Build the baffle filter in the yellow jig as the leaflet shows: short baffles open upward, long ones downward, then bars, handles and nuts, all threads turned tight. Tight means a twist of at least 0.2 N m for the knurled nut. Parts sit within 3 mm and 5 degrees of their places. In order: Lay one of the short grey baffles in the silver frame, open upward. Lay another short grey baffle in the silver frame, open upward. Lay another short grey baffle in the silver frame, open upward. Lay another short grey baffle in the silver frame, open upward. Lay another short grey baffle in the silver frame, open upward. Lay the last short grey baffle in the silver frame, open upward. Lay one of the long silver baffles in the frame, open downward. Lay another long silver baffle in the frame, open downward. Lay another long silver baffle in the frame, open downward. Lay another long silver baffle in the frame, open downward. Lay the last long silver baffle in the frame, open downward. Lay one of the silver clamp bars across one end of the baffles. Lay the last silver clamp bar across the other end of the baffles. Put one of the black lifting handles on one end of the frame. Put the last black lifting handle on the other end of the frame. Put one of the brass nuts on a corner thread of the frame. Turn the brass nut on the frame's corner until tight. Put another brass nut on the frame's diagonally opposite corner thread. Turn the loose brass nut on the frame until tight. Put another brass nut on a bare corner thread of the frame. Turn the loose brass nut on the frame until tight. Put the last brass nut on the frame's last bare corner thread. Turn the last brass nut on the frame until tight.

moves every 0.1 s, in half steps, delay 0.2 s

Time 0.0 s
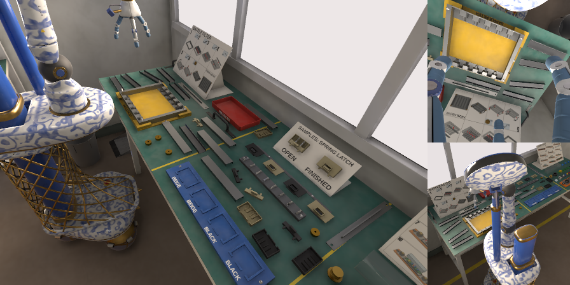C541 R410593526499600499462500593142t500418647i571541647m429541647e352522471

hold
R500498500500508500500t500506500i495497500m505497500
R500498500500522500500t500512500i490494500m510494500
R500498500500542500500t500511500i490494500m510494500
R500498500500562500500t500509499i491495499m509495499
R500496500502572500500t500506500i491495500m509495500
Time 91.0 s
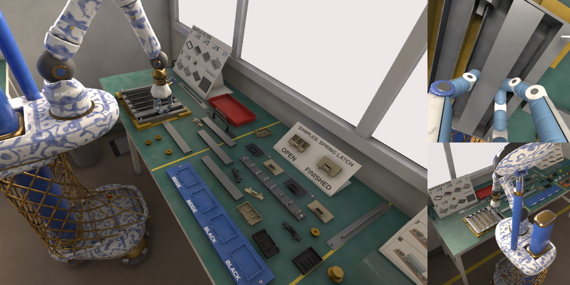C541 R442663489495600506548507412023t500461651i510505647m494507647e408529477

hold
hold
Rt500492500i505503500m495503500
Rt500486499
Rt500486499i505503500m495503500
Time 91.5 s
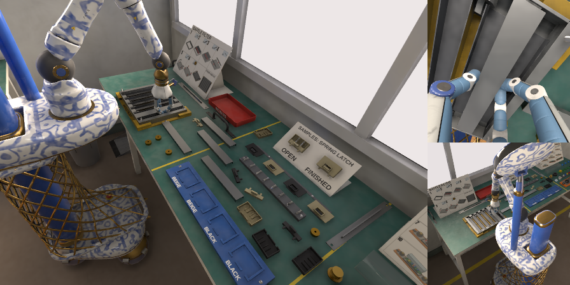C541 R442664489493600504548507412023t500461651i510505647m494507647e409530479

Rt500489498i506503500m495503500
Rt500500498i503502500m494502500
Rt500503497i503502500m495501500
Rt500506498i502503501m497500500
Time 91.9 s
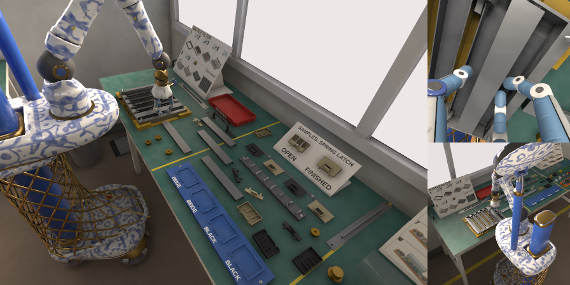C541 R442664489493600504548507412041t500447649i515508646m488510647e409530479

Rt500505499i502504501
Rt500502501i502504502
Rt500500501
Rt500499501i501503502
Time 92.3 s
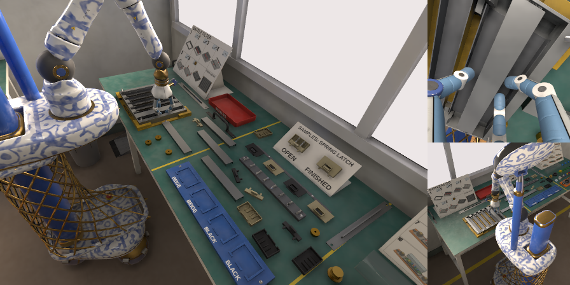C541 R442664489493600504548507412041t500453647i517509646m484510647e409530479

Ri500503501
Ri499502501
R500494500i498501500
R500488500i497501499
R500476500i498499498
R506466497500502500500t500501499i500499499
R526458484500516500500t500502499i502499500m499499500
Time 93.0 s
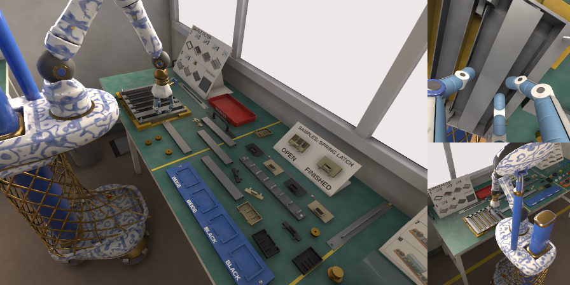C541 R442662489493600504548507412041t500452648i515511647m484510647e407528478

R554458467498534498500t500502499
R585470450498554498500
R608486438498568498500
R617496431498574498500
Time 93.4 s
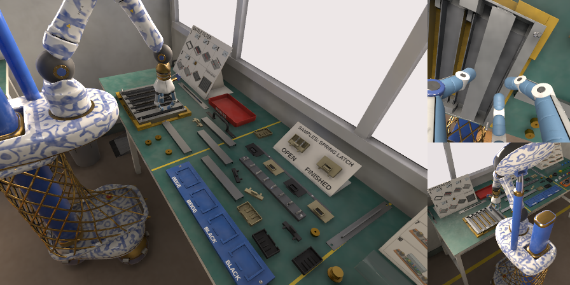C541 R448655486494600504537506407040t500454647i516509647m484510647e405526476

R619500431495576497500
R619500431495576497500
R619500431495576497500
R619500431495576497500
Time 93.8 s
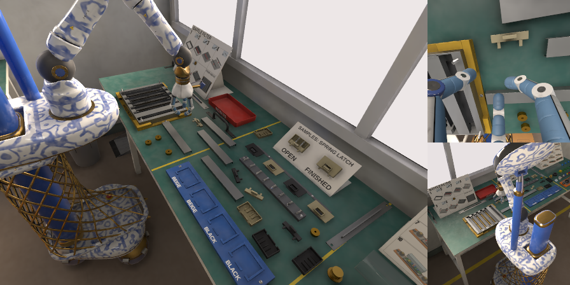C541 R472653473497600504486504401039t500455647i516509647m483509647e415533476

R617504433496574499500
R608514438498568498500
R593526447498558498500
R556536467498536498500
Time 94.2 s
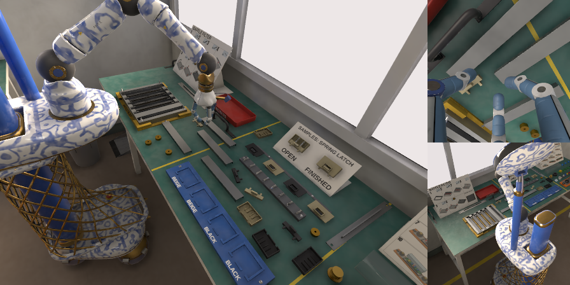C541 R496653458499600501436500423040t500455647i516509647m483509647e430548475

R522540488
R504526501499502496500
R500510502
hold
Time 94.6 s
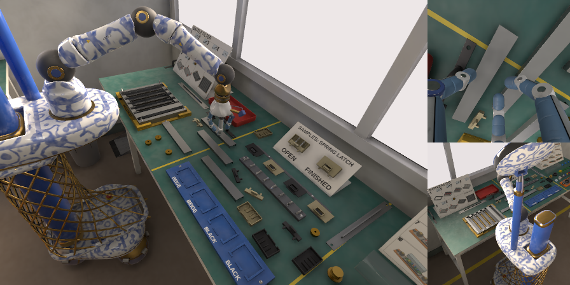C541 R509660451499600500417499444040t500455647i516509647m483509647e440562471

hold
Rt500499500i499499500m502499500
hold
hold
hold
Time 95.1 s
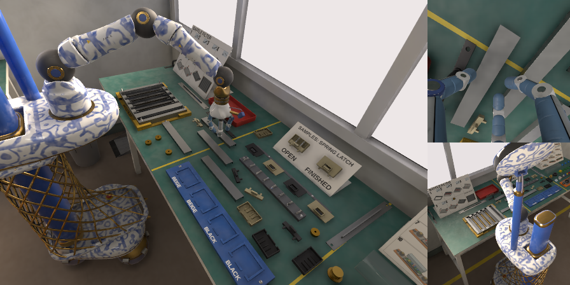C541 R509661451500600500417500444039t500454647i516509647m484509647e439562471

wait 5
R506516501
R511530502
R509536503
R504530501
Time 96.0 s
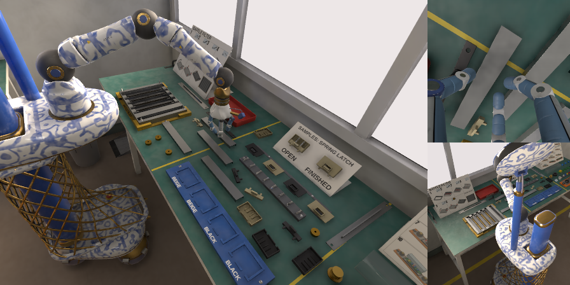C541 R510663451500600500417500444038t500454647i515509647m485508647e440563471

R500518500
hold
hold
hold
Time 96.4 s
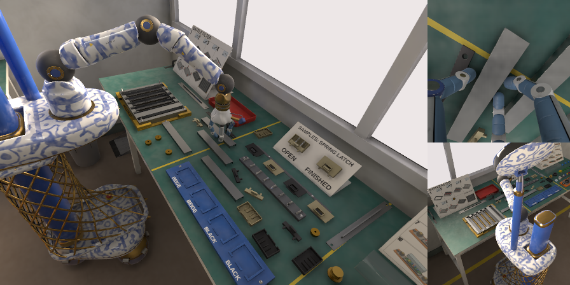C541 R511668451500600500417500444038t500454647i515509647m485508647e442567471

R500500500t500512500i495497500m505497500
Rt500511501
Rt500511501i495497500m506497500
Rt500511501i495497500m506496500
Rt500512500i495496500
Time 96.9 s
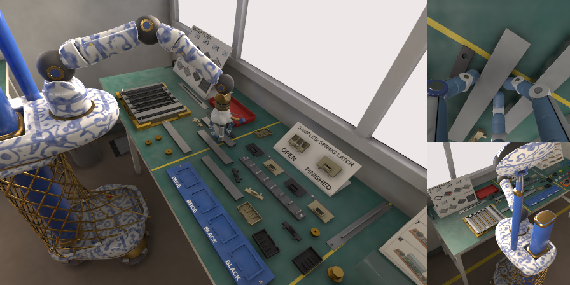C541 R511668451500600500417500444030t500460648i513507647m488507647e442567471

Rt500513499m506494498
Ri494493498m508491495
Ri492490495m509489494
Ri492487494m508487494
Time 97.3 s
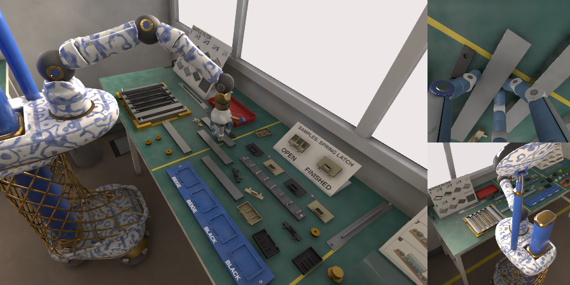C541 R511668452501600500417500444026t500463650i510508649m490508649e442567471

hold
hold
hold
R500486500i500498498m500498498
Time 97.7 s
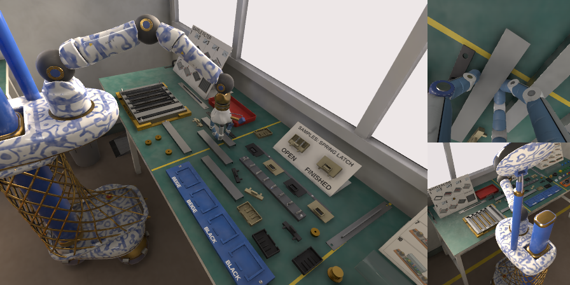C541 R511668451501600500417500444022t500461650i507506648m493506648e442567471

R500466500i502498499m498498499
R498450500i503497499m497497499
R494444503i502493498m498493498
R478444516500488500500i500489497m499489497
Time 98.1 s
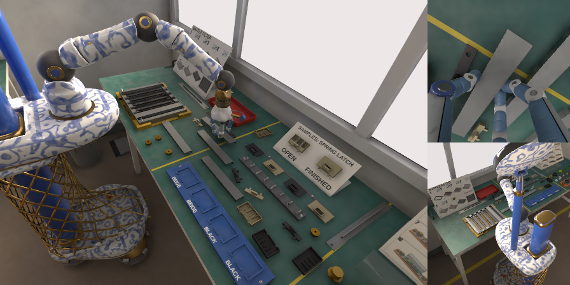C541 R511662451501600500417500444024t500463650i508508648m492508648e440564471

R457450533502472502500i498488496m502488496
R428466554502454502500
R410482571502442502500
R397492579502434502500
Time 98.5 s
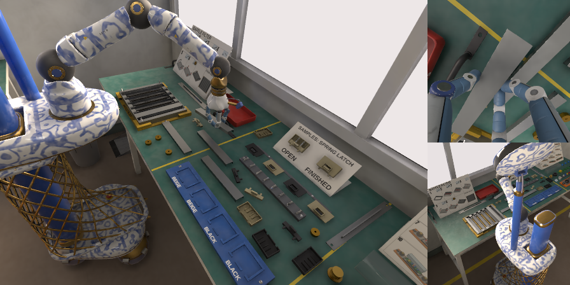C541 R505653456501600501425501433023t500461651i508506647m492506647e435555473

R395498579502434502500
R395500579501434504500
R395500581501434504500
R397500581501434504500
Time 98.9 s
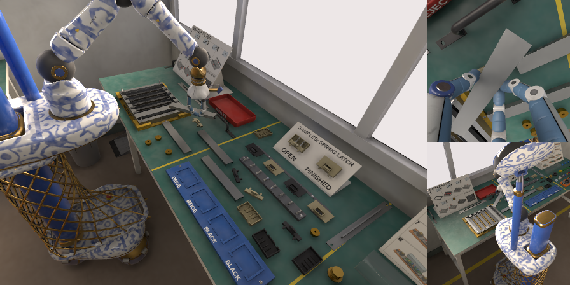C541 R483651472500600503463503407023t500461651i508506646m492505647e421540479

R397500581501434504500
R397500581501434504500
R397502579501434504500
R406508573501440506500
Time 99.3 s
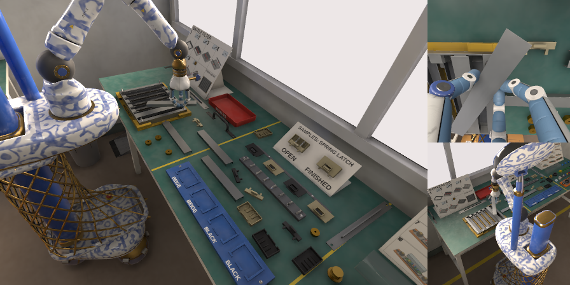C541 R462651489497600502511502401023t500461651i508506646m492505647e409531481

R419516563501448506500
R448524541501466504500
R475528520502484502500
R493520505
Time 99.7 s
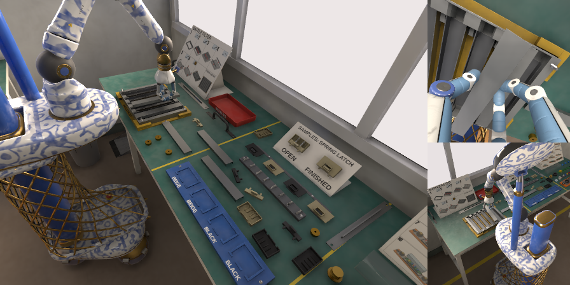C541 R442655504494600500551503414023t500461651i508506646m492505647e400528485

hold
R500500500500500500500
hold
hold
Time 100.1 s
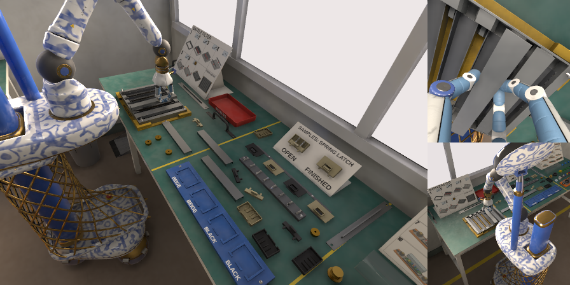C541 R441657504494600501553504415023t500461651i508506646m492505647e401529486

R508506497503498506500
R514512496505496507500
R512510496505496503500
R504504497501498496500
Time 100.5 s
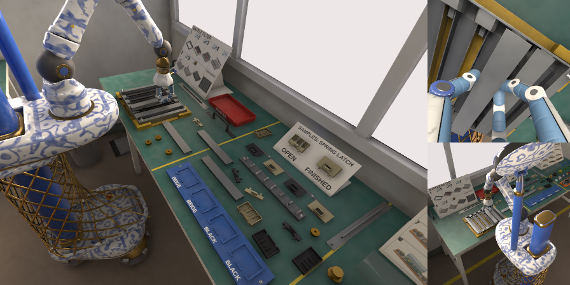C541 R443659504491600503554507416023t500461651i508506646m492505647e404530485

R496500501499500492500
R498502500499500492500
R498504500499500492500
R498504498497500492500
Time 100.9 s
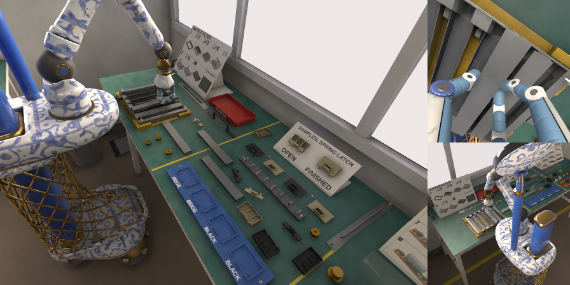C541 R443659504495600503555505417023t500461651i508506646m492505647e403530485

R498504498495500495500
R496504499495500497500
R496502501495500497500
R496500499495500497500
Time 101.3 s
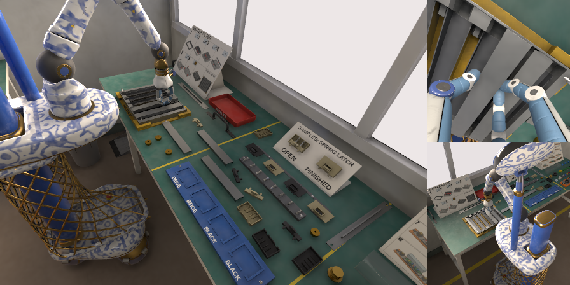C541 R442660504499600500555501416023t500461651i508506646m492505647e401530487

R498502498496500499500
R500504500
R500504500498500502500
R500502500
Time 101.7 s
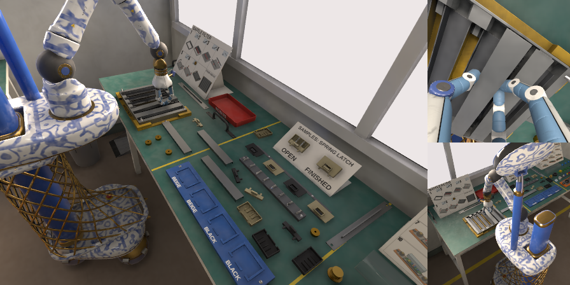C541 R442661504500600498555498416023t500461651i508505646m492505647e400531489

R500502500498500502500
R500500500
hold
hold
